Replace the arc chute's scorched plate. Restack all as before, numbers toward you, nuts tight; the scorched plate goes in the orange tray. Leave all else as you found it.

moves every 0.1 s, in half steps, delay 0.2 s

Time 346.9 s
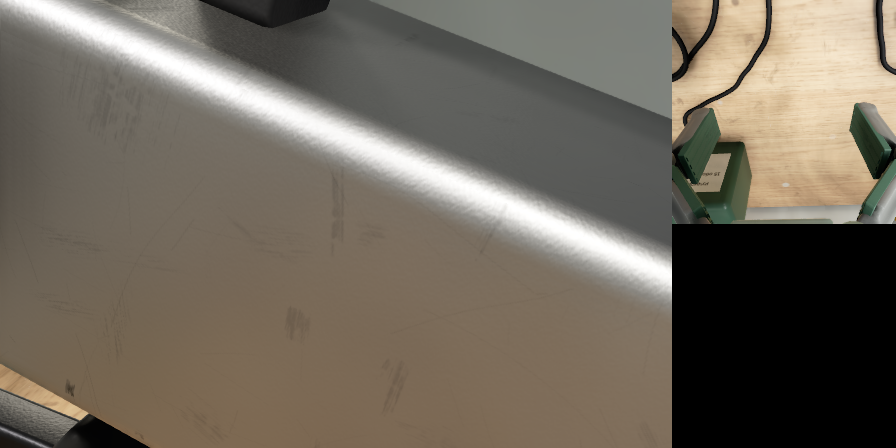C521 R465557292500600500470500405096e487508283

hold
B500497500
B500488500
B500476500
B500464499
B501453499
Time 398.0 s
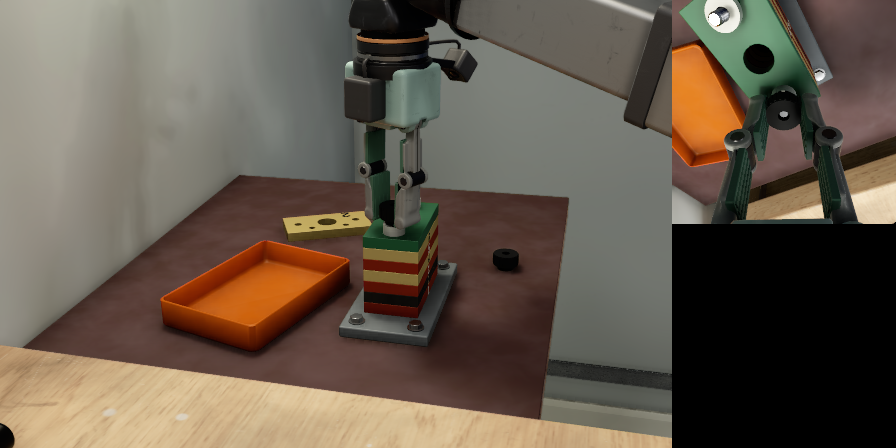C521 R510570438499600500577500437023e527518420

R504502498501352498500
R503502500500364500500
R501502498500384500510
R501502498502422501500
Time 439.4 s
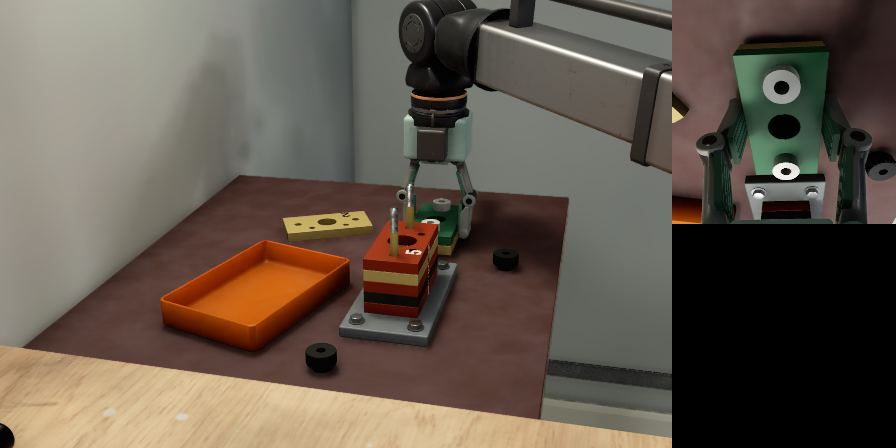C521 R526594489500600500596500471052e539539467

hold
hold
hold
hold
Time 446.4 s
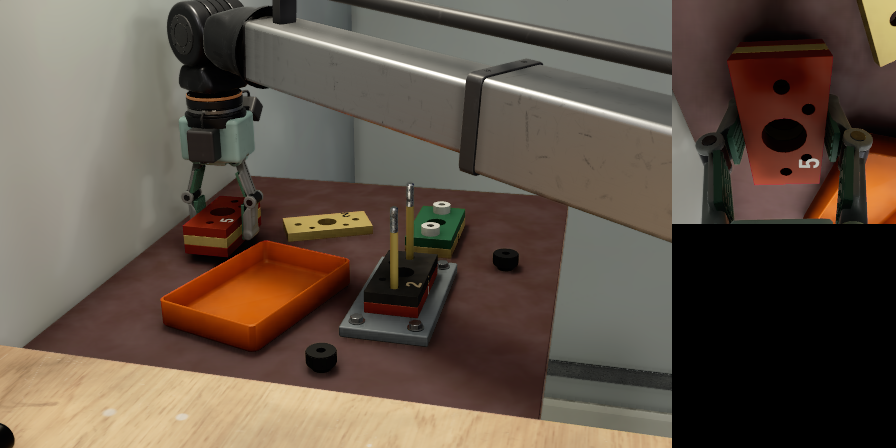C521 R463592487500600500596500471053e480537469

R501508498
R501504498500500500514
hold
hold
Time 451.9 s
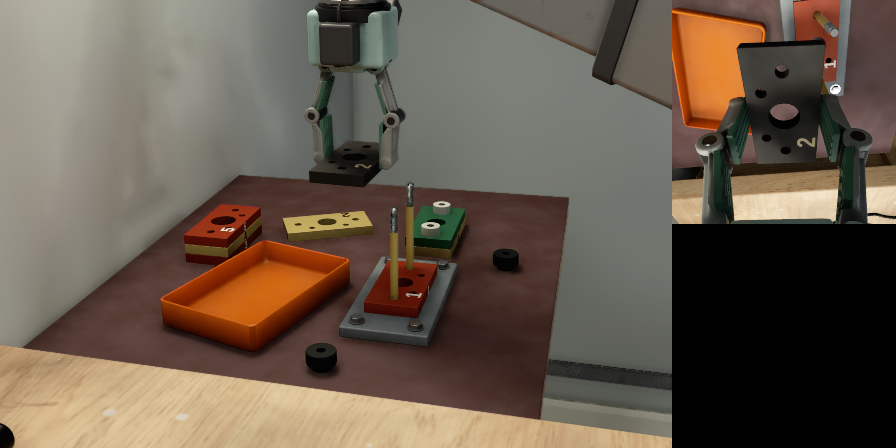C521 R499560448500600500593500463053e518508430

R410604505502522501500
R429602503502518501500
R446588502502514501500
R469558500
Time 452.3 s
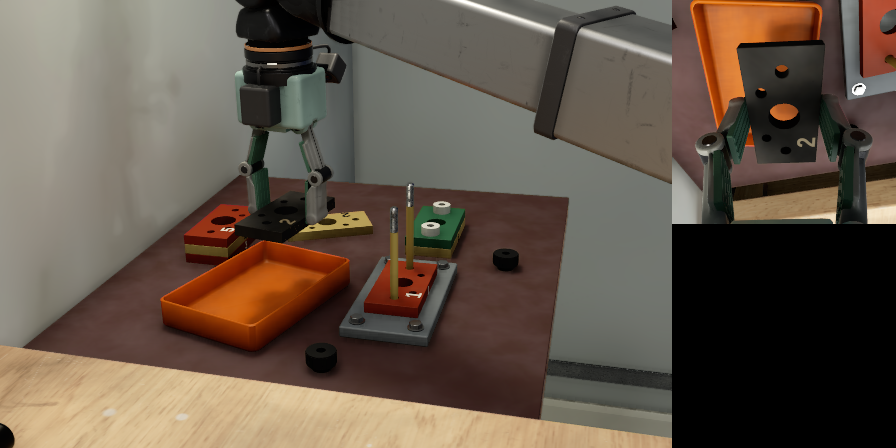C521 R483575449500600500587500451053e502520432

hold
hold
hold
R500500500
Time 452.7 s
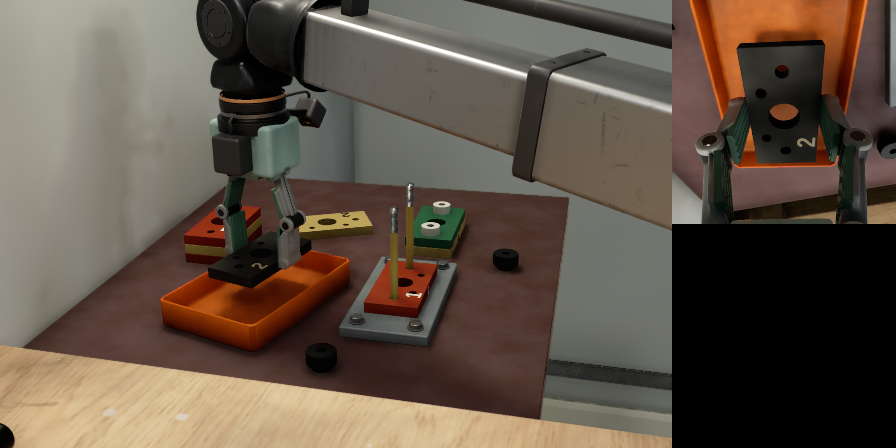C521 R478584449500600501585500447053e496530432

hold
R500506500
R498516499498502499500
R497528500
R496536499
R496536499
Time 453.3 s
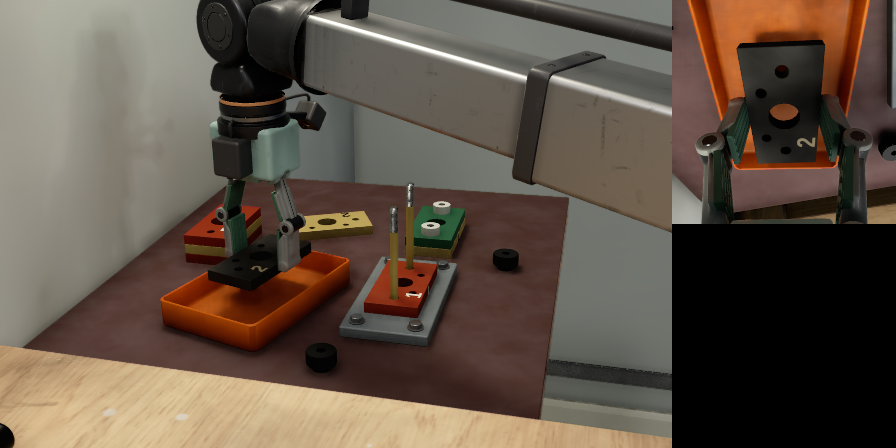C521 R478585449500600500585500447053e496531432

R498536499
R498530499
R500524500
R500514500
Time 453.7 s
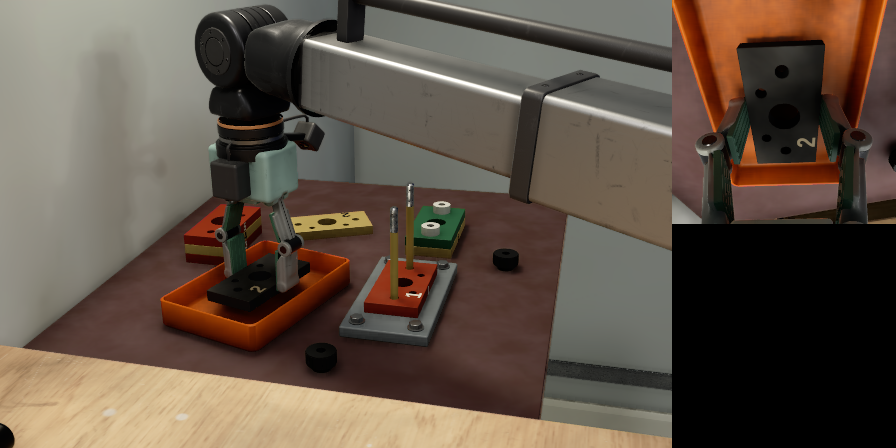C521 R477591449500600500585500447053e495536432

hold
R500504500502500501510
hold
R500502500500500500500
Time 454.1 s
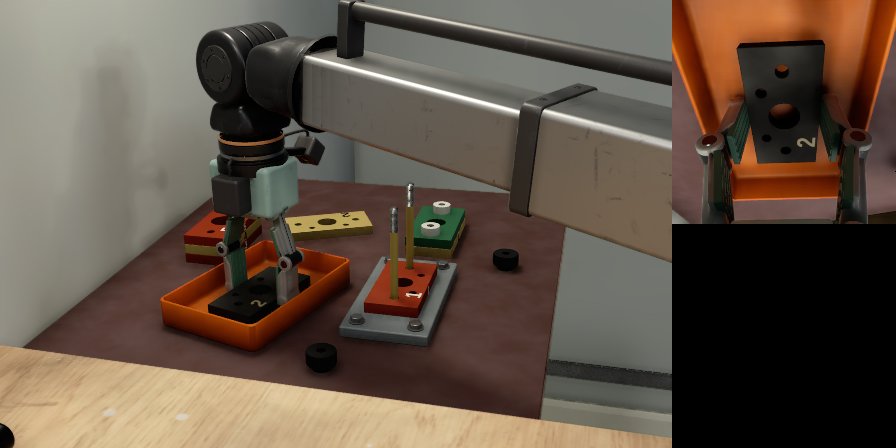C521 R477594449500600500585500447053e495539432

hold
hold
hold
R500474500
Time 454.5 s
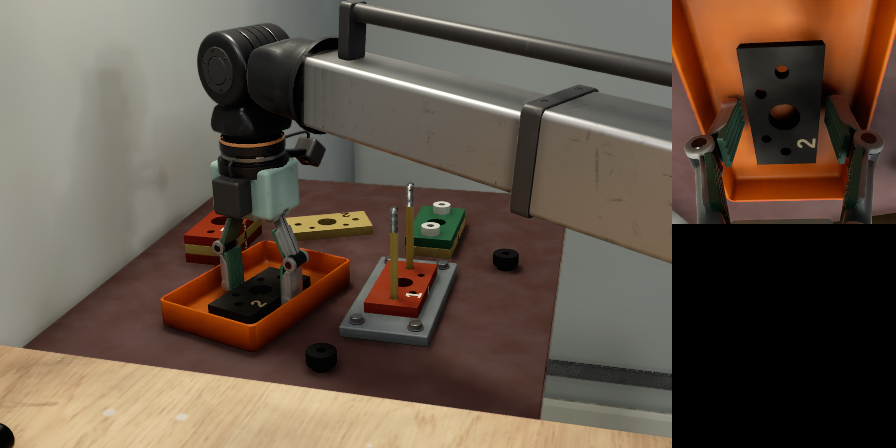C521 R477594449500600500585500447063e495539432

R502450504500504500500
R508432522500512500500
R517436545500522500512
R525454576500534500500
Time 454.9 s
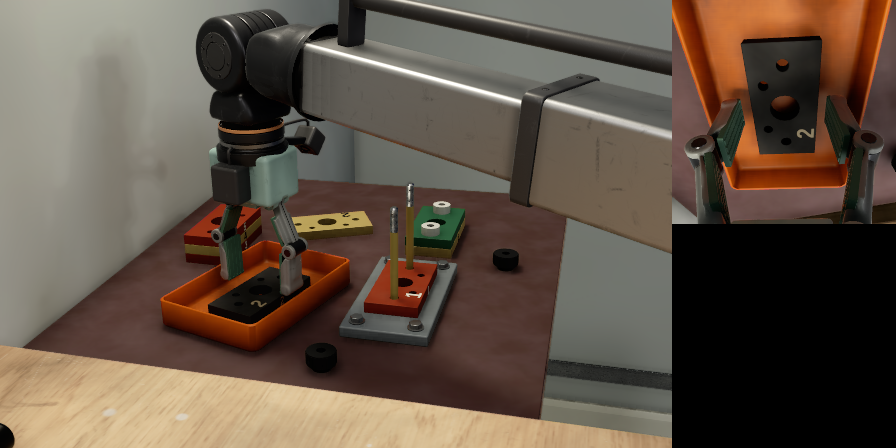C521 R477590449500600500584500446063e495537432

R534474599500546500500
R540490614500554500500
R544498623500558500500
R544504625500560500500
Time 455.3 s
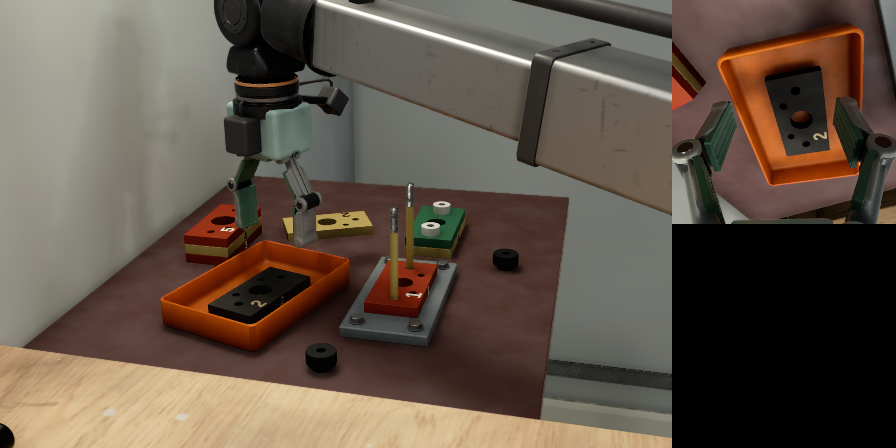C521 R481582461500600500572500430075e498529441

R544512625500560500500
R543522623500560500500
R540530614500556500500
R534534596501548498500
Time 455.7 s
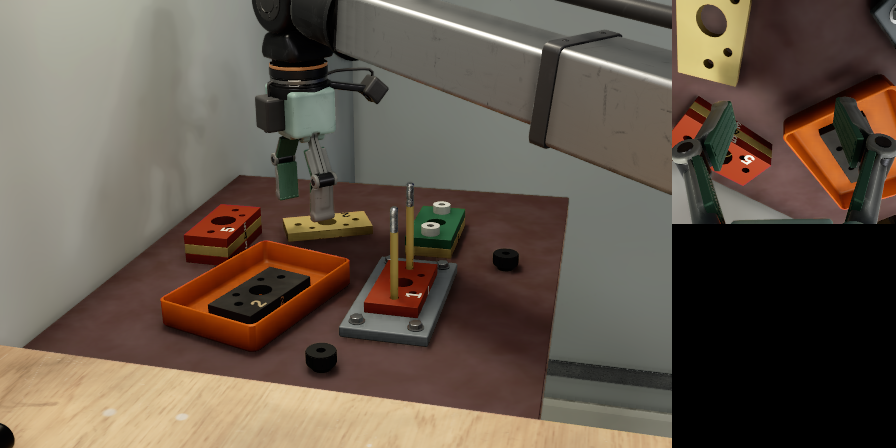C521 R488583482500600500545500410075e503529460

R525536573501536498500
R515526544501522498500
hold
hold
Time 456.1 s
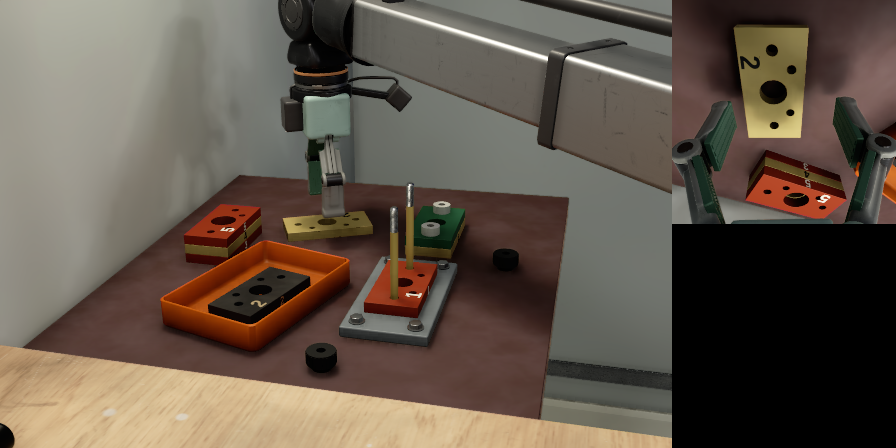C521 R493589497500600500520500402075e508533476

hold
hold
R500512500
R501522498
R501528498
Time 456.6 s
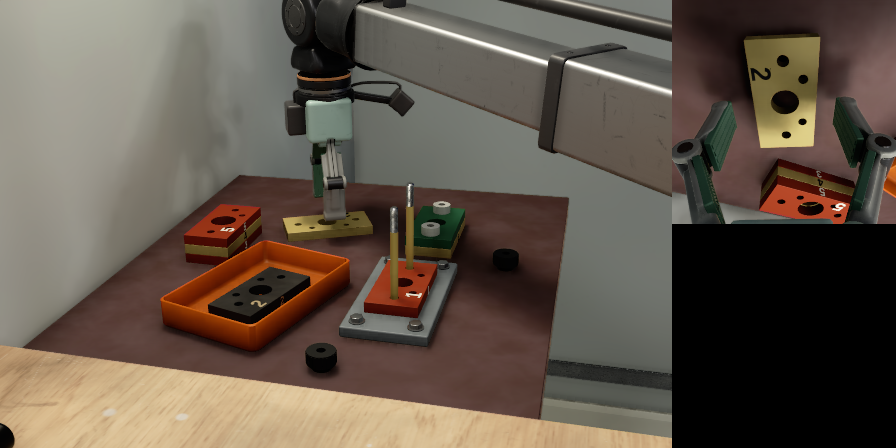C521 R494590498500600500517500401075e508535478

R501526498
R500518500
R500512500
hold
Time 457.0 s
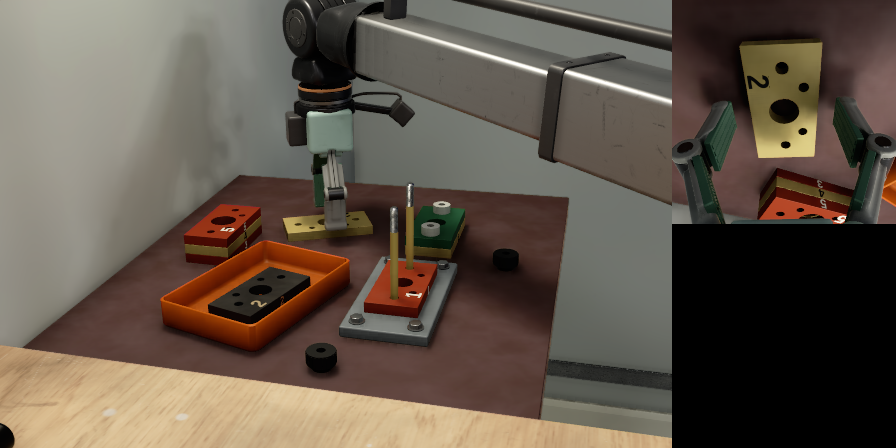C521 R494594498501600500517500401075e508538478

R500504500
R500502500502500501464
hold
hold
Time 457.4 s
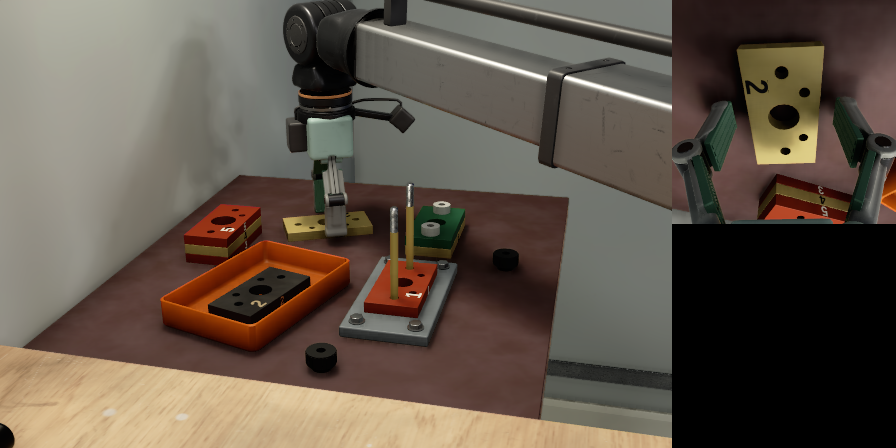C521 R494595498500600500517500401075e508540478

hold
hold
hold
hold
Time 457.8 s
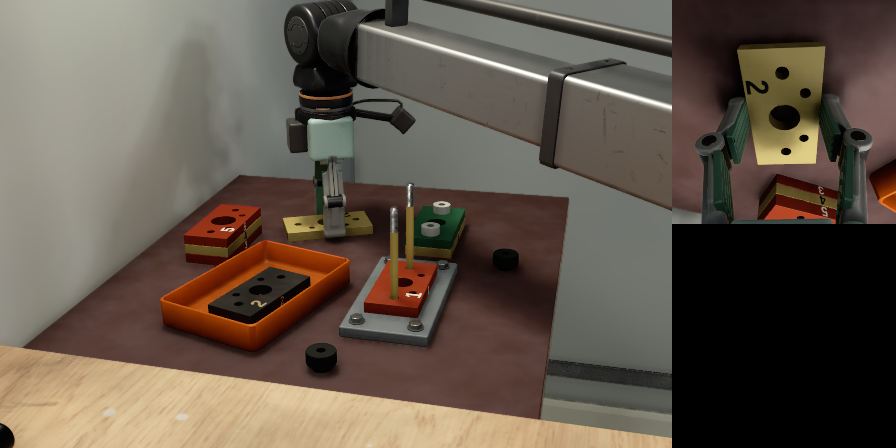C521 R494595498500600501517501401053e509540477

hold
R501474496500508500500
R503448487500518500500
R511418468500544500500
R518402450500568500500
R525396432499592502500
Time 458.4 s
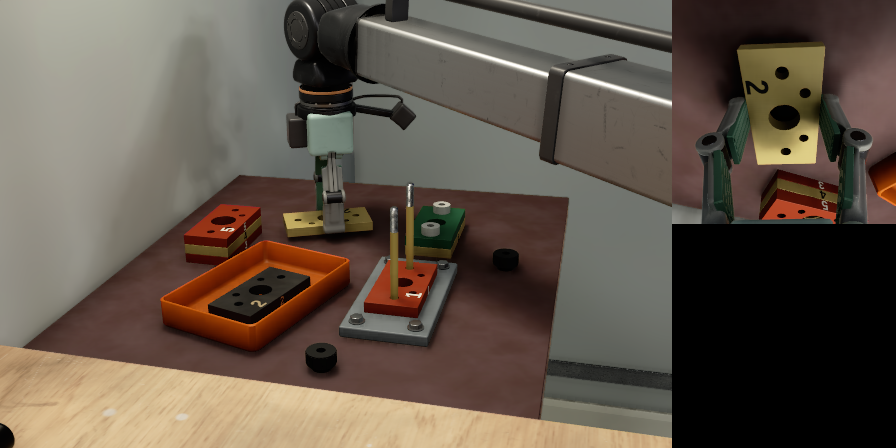C521 R494592498500600501514501401053e509537477

R527394421499606502500
R529396415497614500500
R530400411498616499500
R533416405498618499500
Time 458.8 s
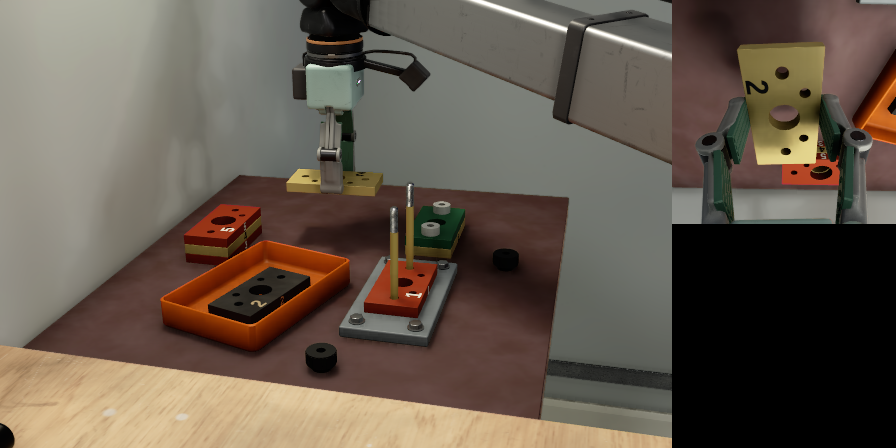C521 R498576488500600501469500405053e513523468

R536436397500618500500
R541460386500620500500
R543482380500618500500
R543498380500614500500
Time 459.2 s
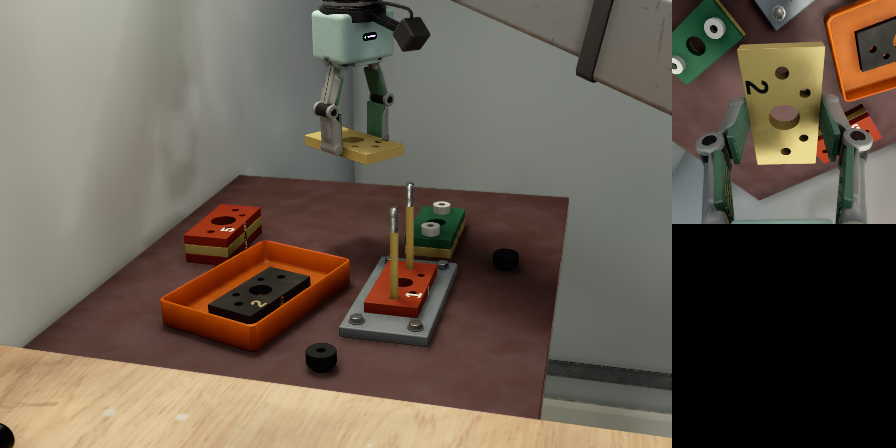C521 R503562473500600500418500443053e518510453

R540512387500604500500
R532526412499582502500
R522534440499556502500
R511530468497532500500
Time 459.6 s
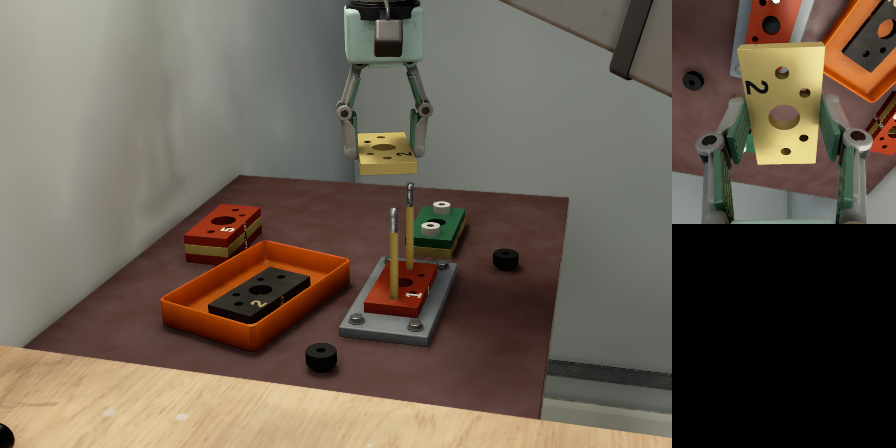C521 R510560454500600501400500504053e525509434

R504518485498514499500
hold
hold
hold
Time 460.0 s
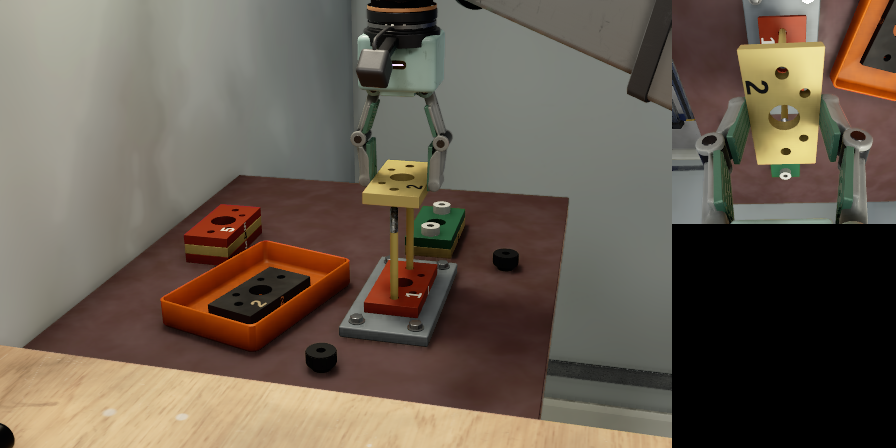C521 R513565446500600500404500529053e528514427

R500500500
R500504500
R500508500
R498510499
R498512499
R500512500
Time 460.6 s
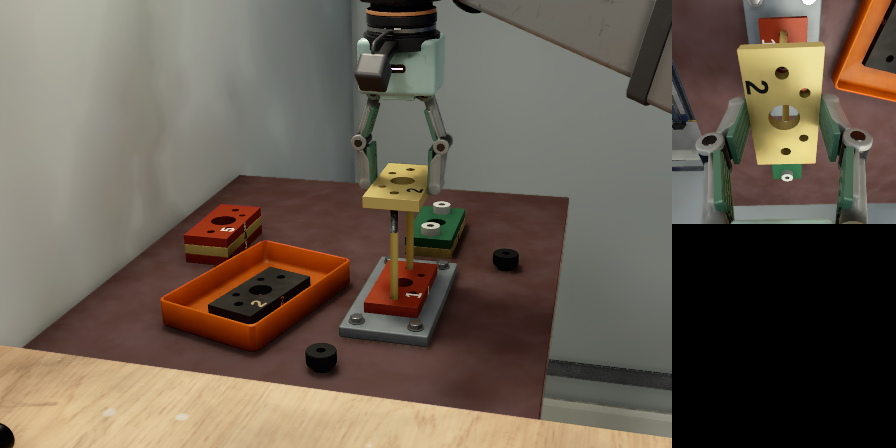C521 R513565446500600500404500529053e528514427

R500512500
R500512500
R500514500
R500514500
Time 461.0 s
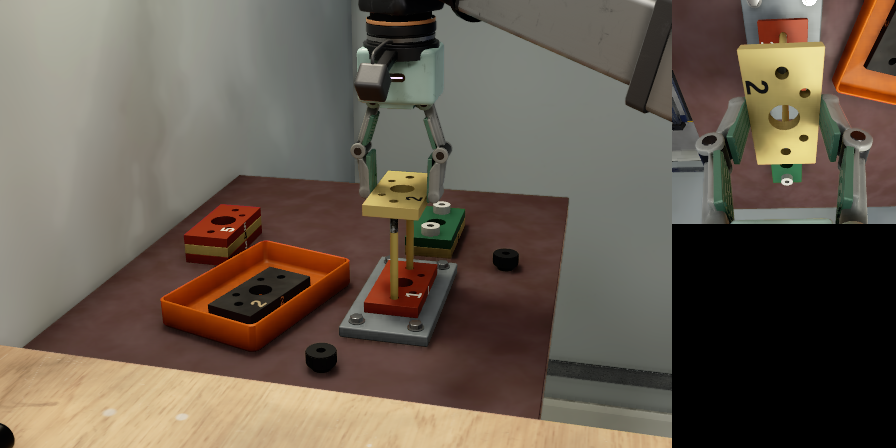C521 R513567446500600500404500529053e528516427

R500514500
R500514500
R500514500
R500514500
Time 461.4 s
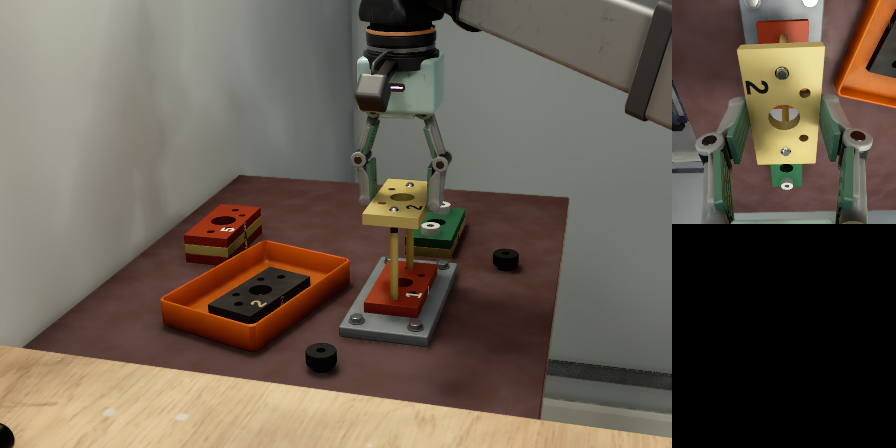C521 R513570446500600500404500529053e528518427

R500512500
R500512500
R500510500
hold
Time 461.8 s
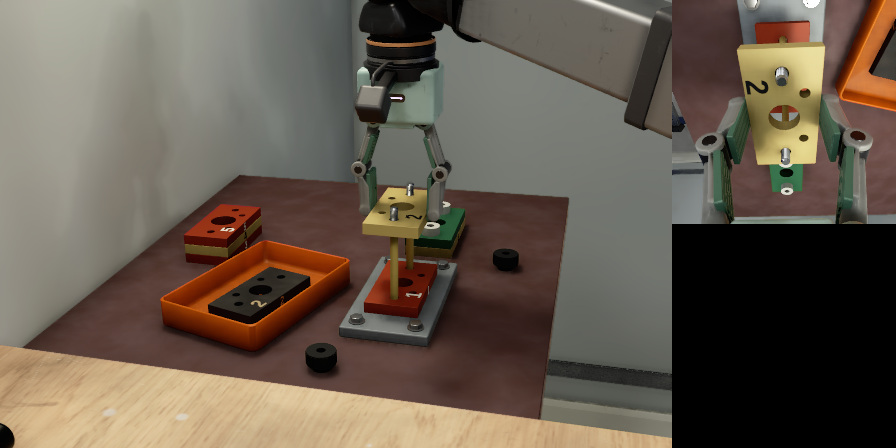C521 R513572446500600500404500529053e528520427

hold
hold
hold
R500514500
R500530500
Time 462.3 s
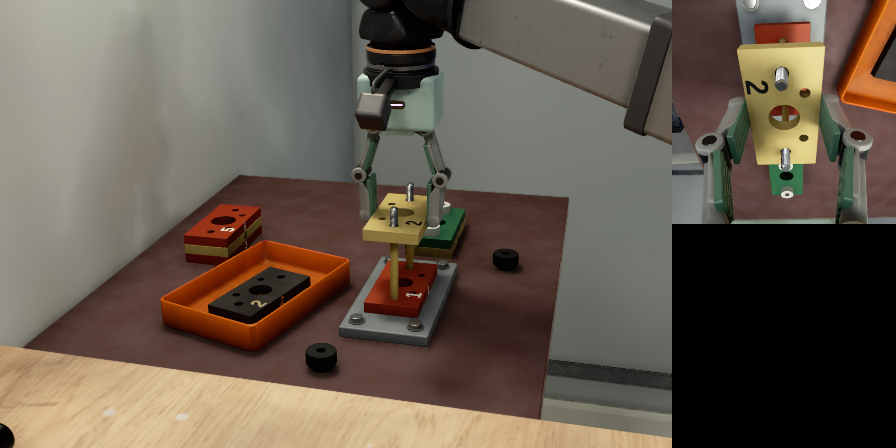C521 R513573446500600500404500529053e528521427

R500548500
R500558500
R500562500
R500560500
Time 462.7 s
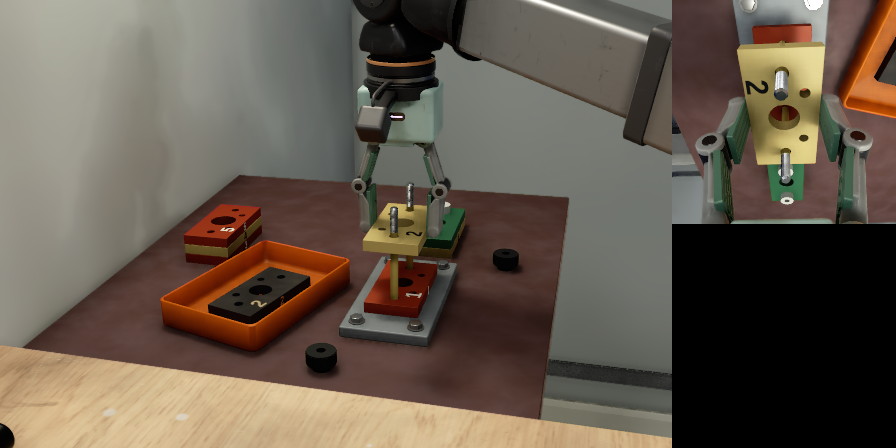C521 R513577446500600500404500529053e528525427

R500548500
R500534500
R500520500
R500512500
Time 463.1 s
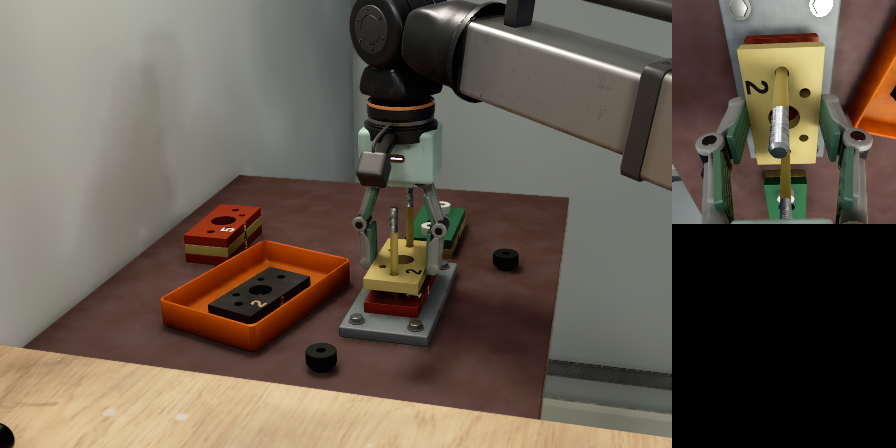C521 R513587446500600500404500529053e528533427

hold
R500502500500500500514
hold
hold
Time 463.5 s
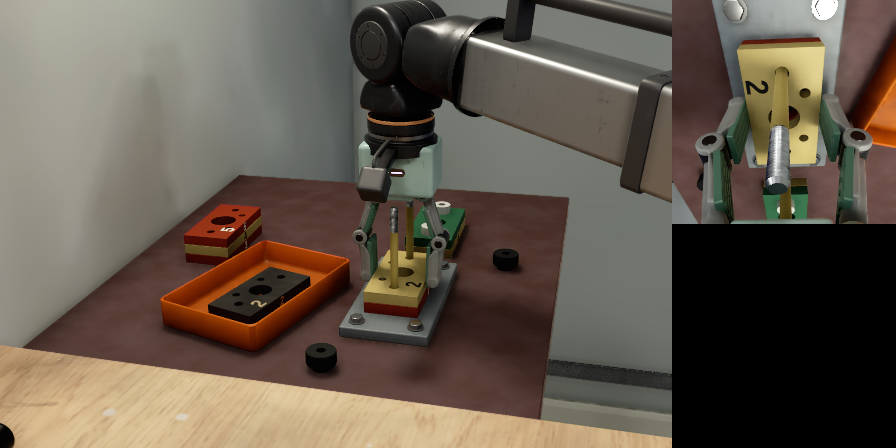C521 R513589446500600500404500529053e528535427

hold
hold
hold
hold
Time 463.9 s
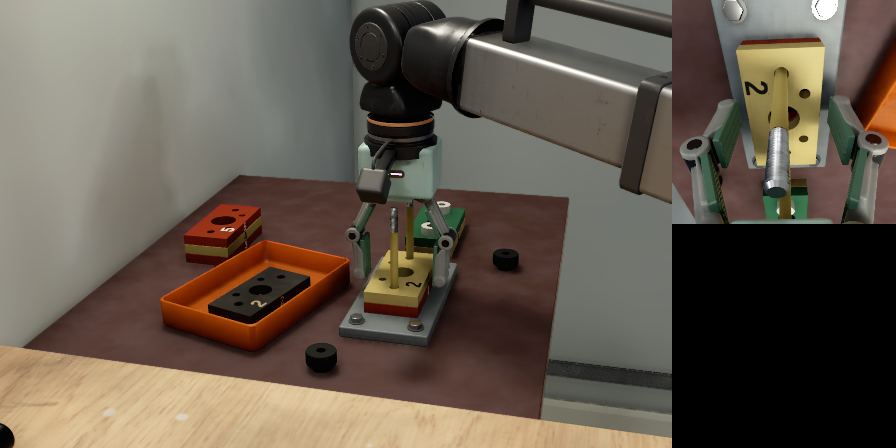C521 R513590446500600500404500529067e528536427

hold
R500470500
R500438500
R500398500
R499378502
R487376510
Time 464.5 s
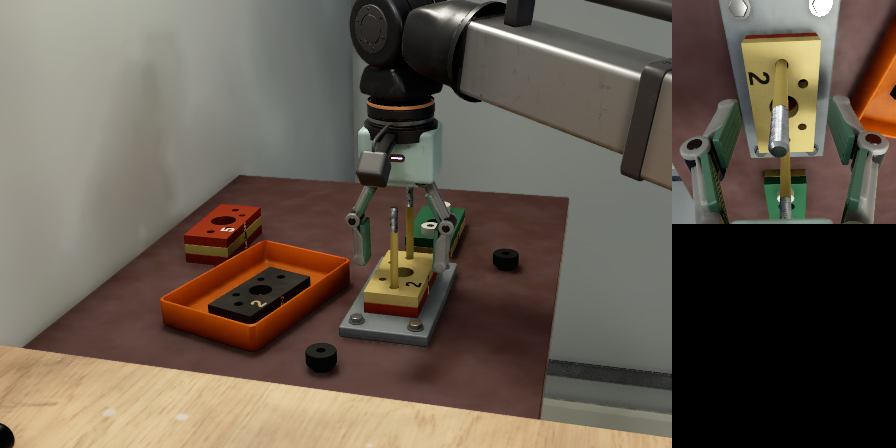C521 R513584446500600500404500529067e528532427

R472390521500500500508
R446424543
R420458564
R402490580
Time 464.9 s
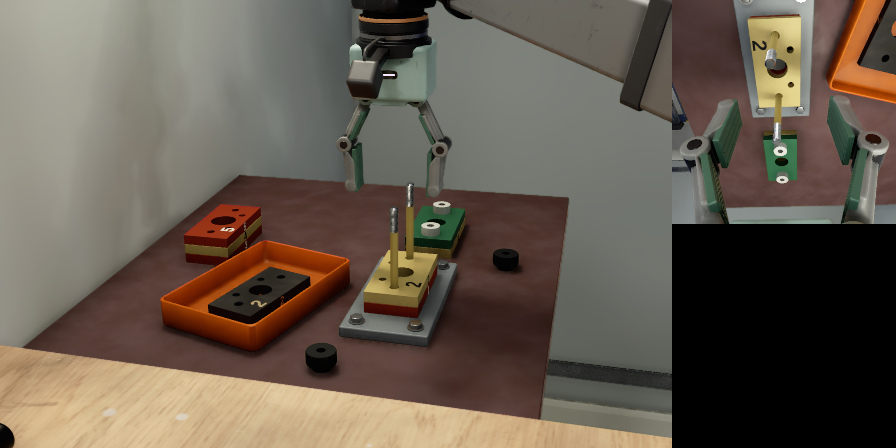C521 R510565448500600500404500529067e527515428

R394516586
R393538588
R394552586
R392562585
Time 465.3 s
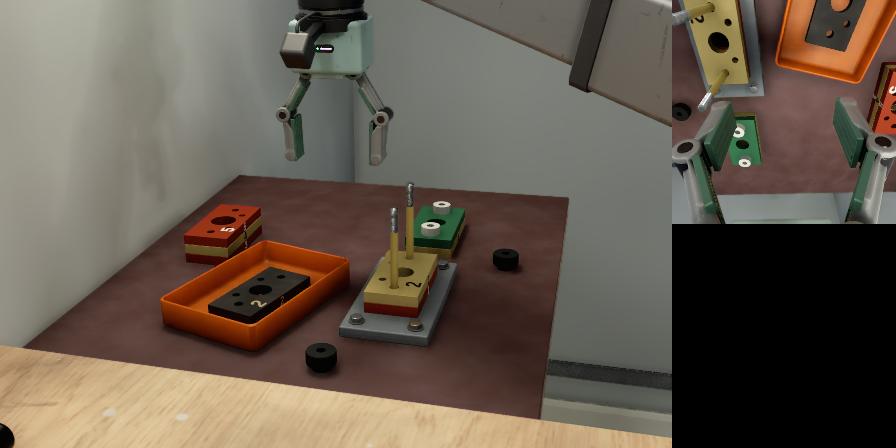C521 R495563460500600500404500529075e513511440

R394564583
R395566582
R400566578
R417564568
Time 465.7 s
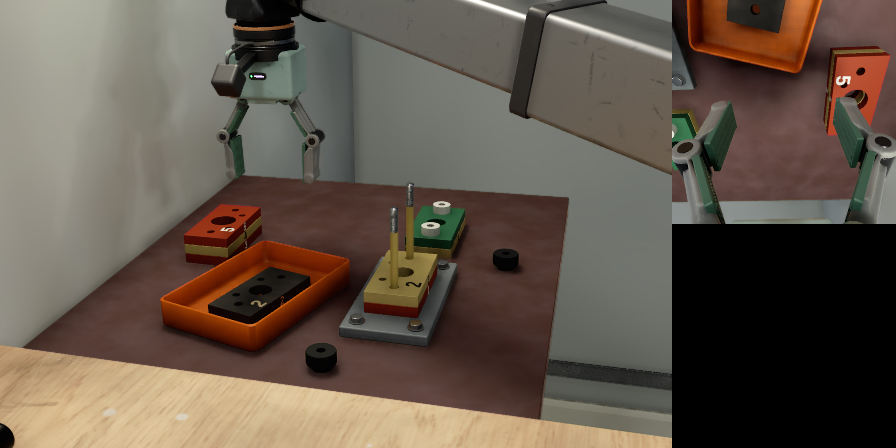C521 R477573474500600500404500529075e496519454

R435556553
R462538533
hold
hold
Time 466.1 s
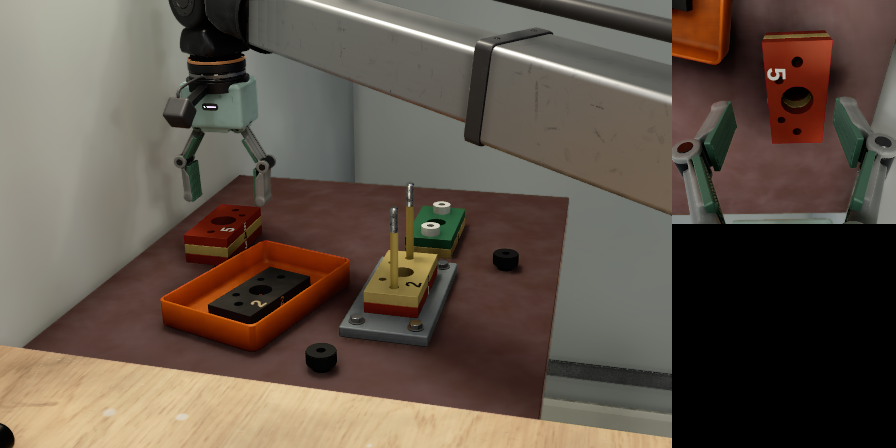C521 R464583485500600500404500529075e482528466

hold
hold
R500524500
R500546500
R498558499
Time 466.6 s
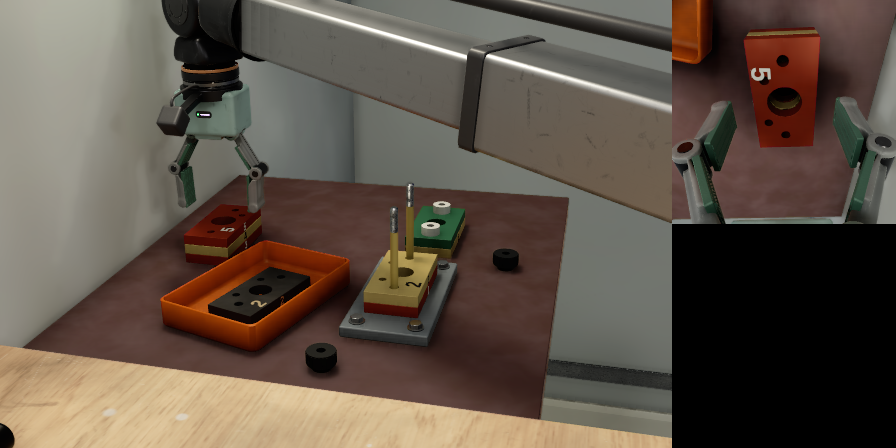C521 R463584486500600500404500529075e480530468

R498554499
R500538500
R500526500
hold
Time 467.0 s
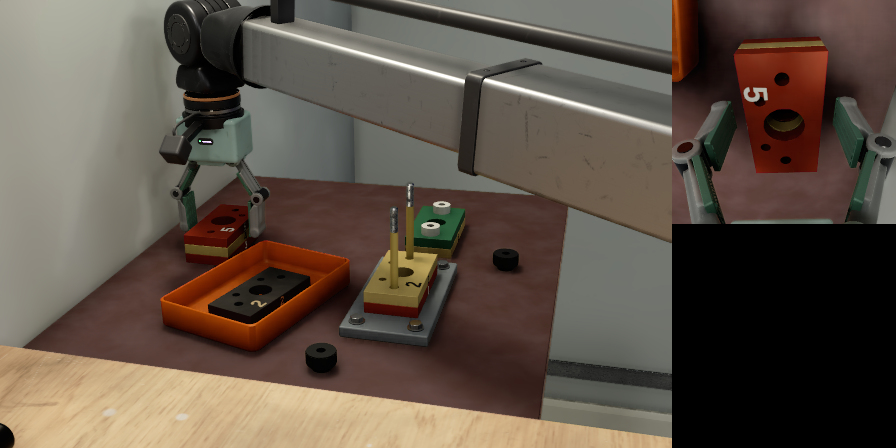C521 R463593486500600500404500529075e479537467

hold
hold
R500502500500500500464
hold
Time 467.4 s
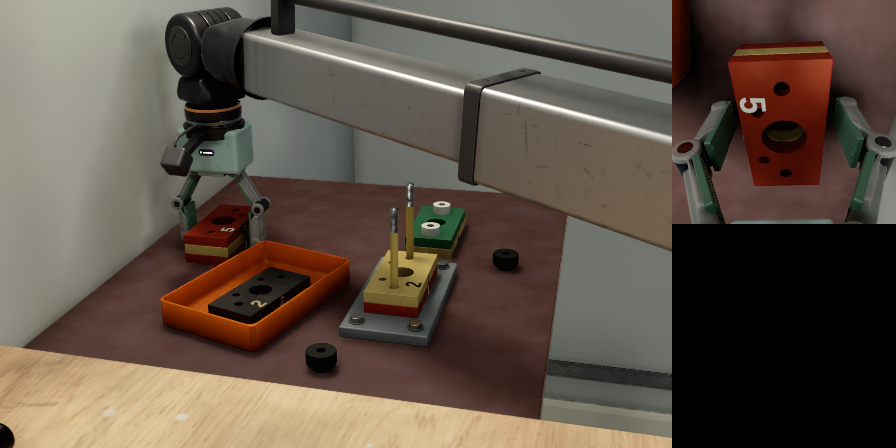C521 R463595486500600500404500529075e480540467

hold
hold
hold
hold
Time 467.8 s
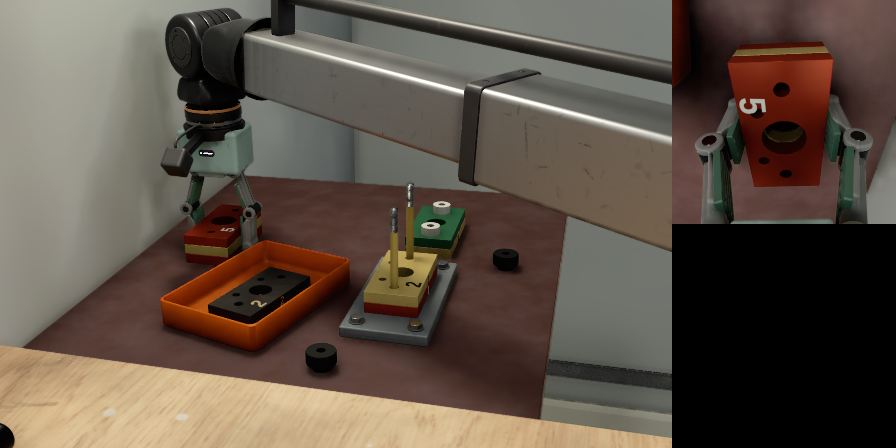C521 R463595486500600500404500529053e480540467

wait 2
R504472498
R512444492
R529414478
R548400462
R569404443
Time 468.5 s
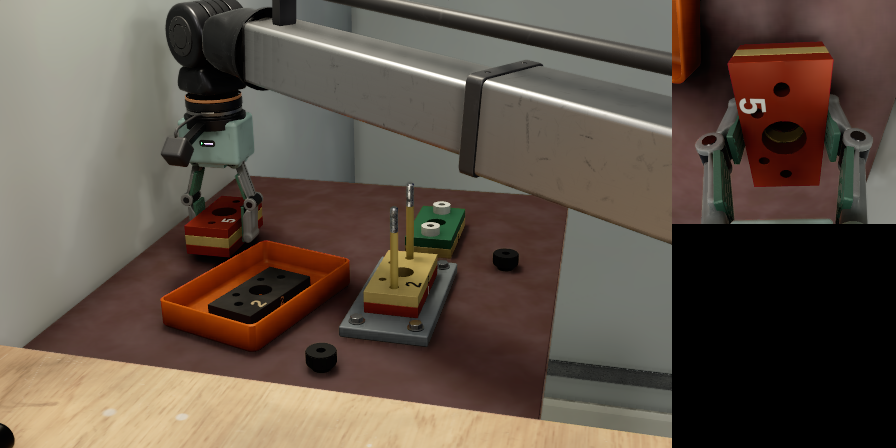C521 R464591485500600500404500529053e480537467

R586414431
R595424423
R600430422
R599432419
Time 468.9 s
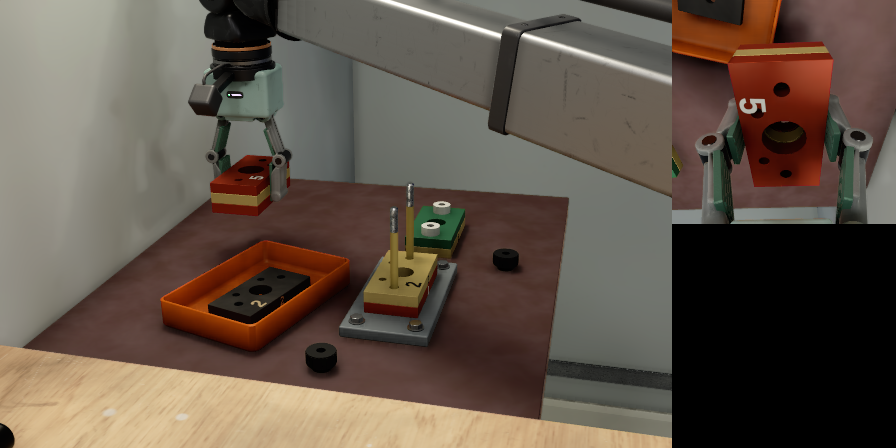C521 R475576476500600500404500529053e489524459

R601434417
R603442417
R605452415
R603472417
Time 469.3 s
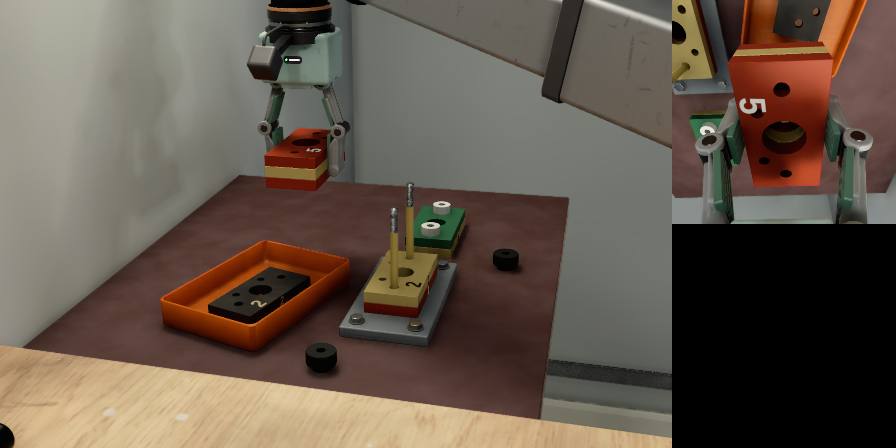C521 R491565463500600500404500529053e505514446

R597492422
R577516439
R554530457
R529528478
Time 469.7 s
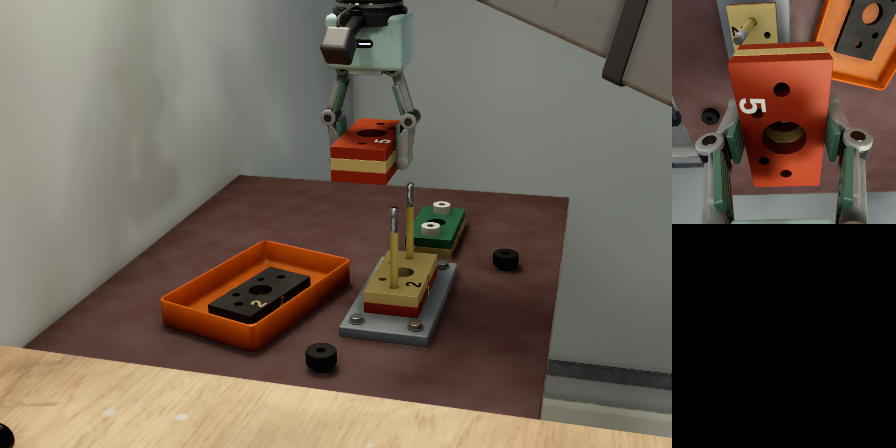C521 R507561450500600500404500529053e521510433

hold
hold
hold
hold
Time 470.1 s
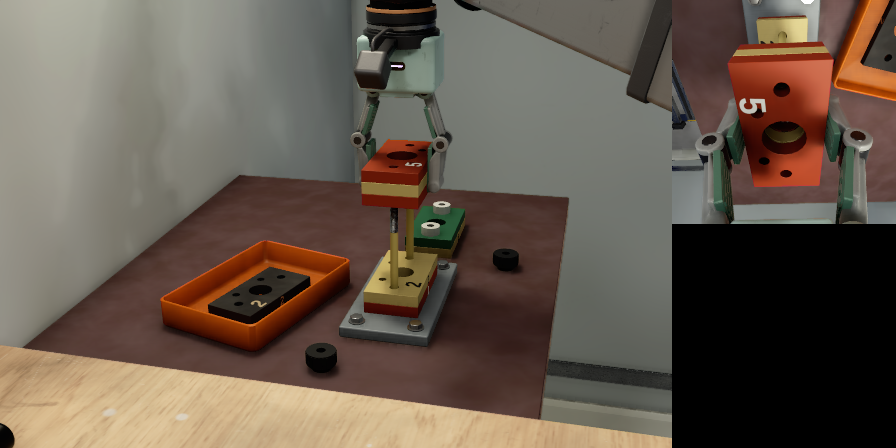C521 R513565446500600500404500529053e528514427

hold
R498502499
R500504500
R500508500
R500512500
R500514500
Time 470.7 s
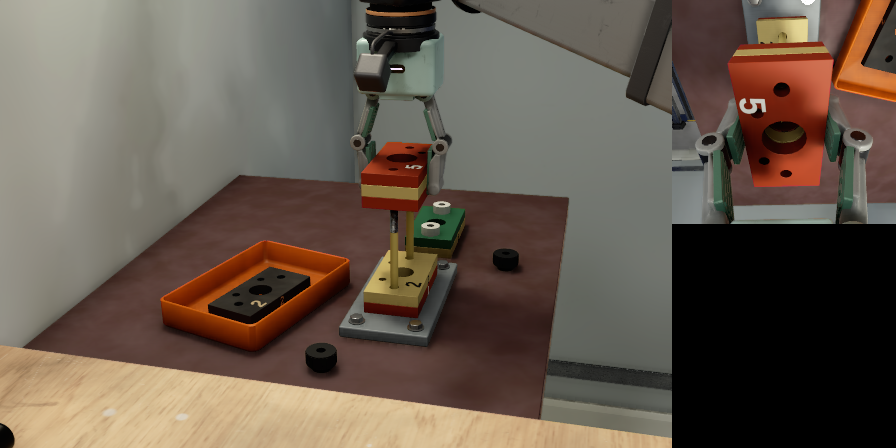C521 R513565446500600500404500529053e528514427

R500514500
R500512500
R500512500
R500514500
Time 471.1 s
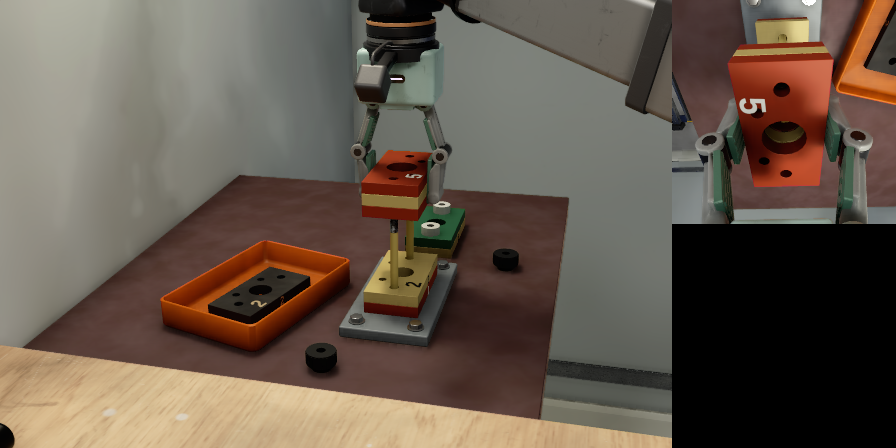C521 R513568446500600500404500529053e528516427

R500514500
R501514498
R501514498
R501514498
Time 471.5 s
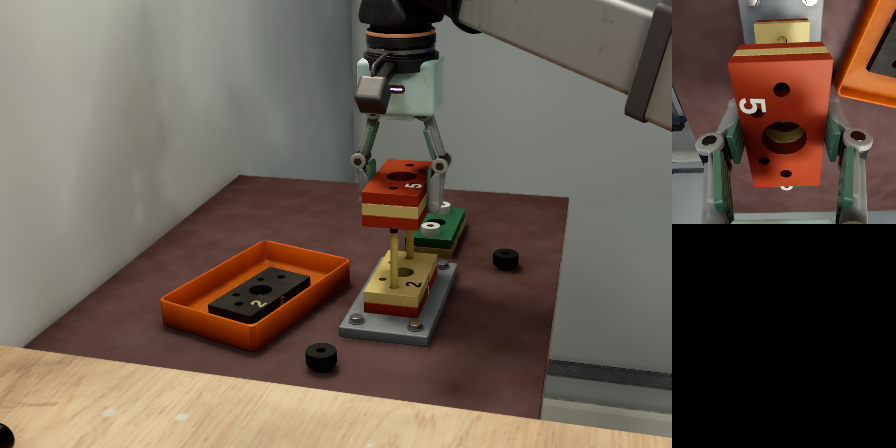C521 R513570446500600500404500529053e528518427

R500514500
R500512500
R500512500
R500512500
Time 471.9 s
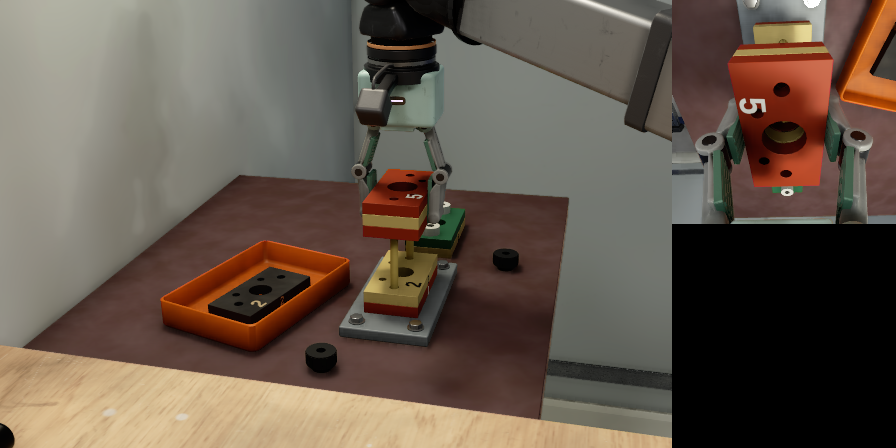C521 R513573446500600500404500529053e528520427

R500514500
R500514500
R500514500
R500514500
